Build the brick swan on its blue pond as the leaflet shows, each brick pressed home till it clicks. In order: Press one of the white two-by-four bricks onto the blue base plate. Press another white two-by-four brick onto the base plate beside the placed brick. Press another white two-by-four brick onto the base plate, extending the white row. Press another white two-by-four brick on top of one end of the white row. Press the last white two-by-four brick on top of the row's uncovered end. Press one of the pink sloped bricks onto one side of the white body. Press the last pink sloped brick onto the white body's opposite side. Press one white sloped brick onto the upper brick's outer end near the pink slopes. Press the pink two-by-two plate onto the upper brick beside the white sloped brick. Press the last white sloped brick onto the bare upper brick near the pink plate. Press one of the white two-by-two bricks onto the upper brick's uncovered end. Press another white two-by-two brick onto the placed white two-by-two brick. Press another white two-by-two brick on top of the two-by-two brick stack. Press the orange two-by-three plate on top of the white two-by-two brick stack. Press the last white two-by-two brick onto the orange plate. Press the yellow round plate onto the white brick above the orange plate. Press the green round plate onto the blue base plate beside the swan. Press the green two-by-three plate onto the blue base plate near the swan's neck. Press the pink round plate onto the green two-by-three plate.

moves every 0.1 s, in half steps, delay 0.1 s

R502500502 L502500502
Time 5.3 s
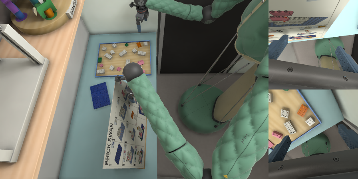C565 R495716478500600500541500591110e613706481 L485696335500600500541500591110e551656229

R499502496 L509502506
R495508487 L521504514
R488512474 L538508523500500502500
R484516463 L549512530501500504500
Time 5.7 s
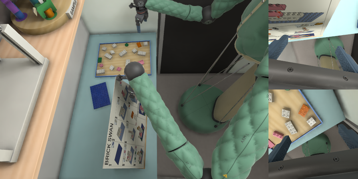C565 R494717476500600500541500591110e612706481 L488697337500600500541500591110e551657229

R477522450 L561518538501500504500
R471528439 L572522548503500503500
R468528435 L577528553503500505500
R468528435 L574534552504500507500
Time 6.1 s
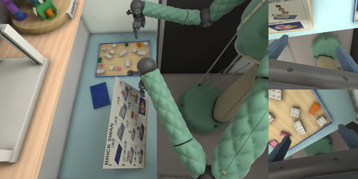C565 R488722465500600500541500591110e608707474 L500701345497600502541500591110e554662231

R471528441 L574540550504500507500
R477524448 L572542548504500507500
R481518459 L570548548504500509500
R487512470 L565550545504500509500
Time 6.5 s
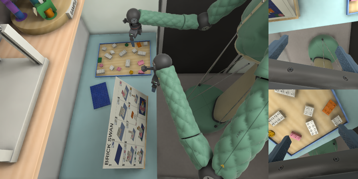C565 R482727453500600500541500591110e603706467 L515709356491600504541500591110e560672236

R492508481 L565556543504500511500
L560558540506500511500
L560564540507500513500
L555568539507500513500
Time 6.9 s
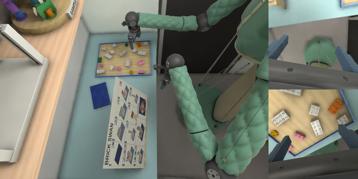C565 R480728450500600500541500591110e601706464 L528721364484598508541500591110e569680240

L553572538507500513500
L551578536507500515500
L548582535508500517500
L546584531508500517500
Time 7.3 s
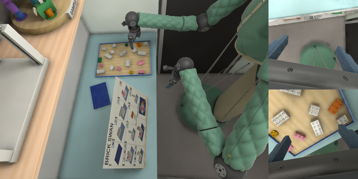C565 R480728450500600500541500591110e601706464 L538736372474596512541500591110e581687243

L543588530508500517500
L539592530508500519500
L534590527508502519500e551520518
L529576520507502515500e538516516
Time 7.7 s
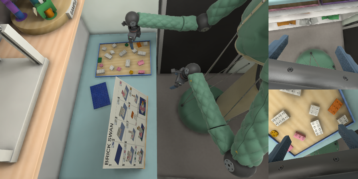C565 R480728450500600500541500591110e601706464 L547755379462591517541500591110e595693247

L519560514505500513500e532512514
L517548511504500509500
L510530508503500505500
L505512503
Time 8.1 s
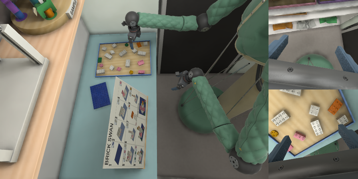C565 R480728450500600500541500591110e601706464 L550767381455587521541500591110e602696250

hold
hold
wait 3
R505502503 L502502502
hold
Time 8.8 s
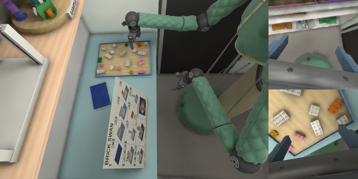C565 R480728450500600500541500591110e601706464 L551768382454586521541499591110e603696250

hold
L502500502
hold
R504500501
R505500503
B500500501
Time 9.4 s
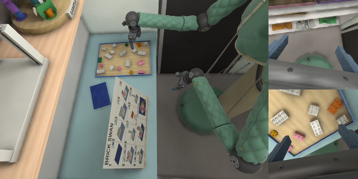C565 R481728450500600500541500591110e601706464 L551768382454586521541499591110e603696250

R505500505 B500500502
R508500509500502500500 B501501503
R508500511 B501501504
R508502511 B501501504
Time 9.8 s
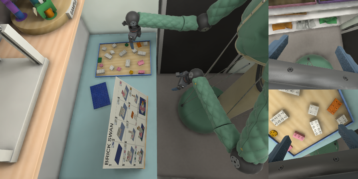C565 R481728450500600500541500591110e601706464 L550768381454586521541499591110e604696250

R511502512500502500500 B501500505
R511500516 B501501506
R512500518500504502500 B501501507
R514500518 B501501507
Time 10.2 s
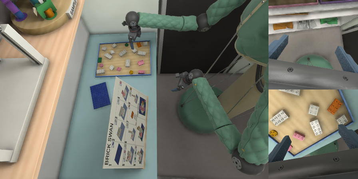C565 R481728450500600500541500591110e601707464 L550768379454586520539499592110e605696249

R516502521500504500500 B502501508
R515500526 B502501509
R515500526500504500500 B502501510
R517500526500504500500 B502502510
